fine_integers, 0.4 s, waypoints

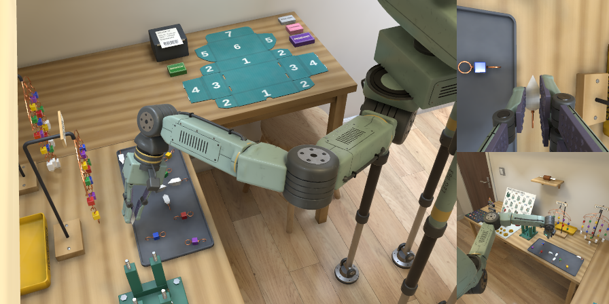R 852 -38 87, 43 21 -88, 90 1 44, 13. Base. Camera 813 714 983, -19 -68 -71, -95 30 -4
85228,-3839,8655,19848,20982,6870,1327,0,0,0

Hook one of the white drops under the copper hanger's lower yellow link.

86203,-1832,10085,9812,22476,5968,942,-21,7,0
